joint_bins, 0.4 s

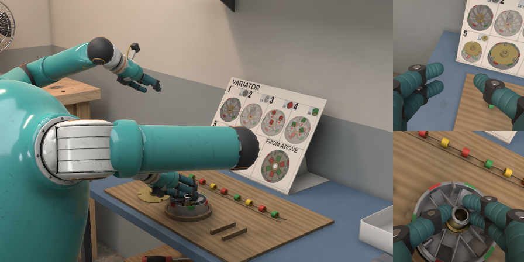R joints 99 35 -94 125 -159 94 -1, 478 5 60, 79 10 -60, 35 -88 31, 14, tips 0 -15 145, 12 12 145, -12 19 147. L joints 75 75 -28 129 -135 98 -19, 558 285 292, 80 19 -56, 23 -97 0, 33, tips 0 26 145, 12 -25 147, -12 -25 147. Torso joints 429. Base. Camera -402 -1140 674, 60 75 -29, 78 -62 0

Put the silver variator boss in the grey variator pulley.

128 128 128 128 128 128 128 39 128 122 129 128 131 128 128 136 130 128 128 128 128 128 128 128 67 128 128 128 128 128 128 128 128 128 128 128 128 128
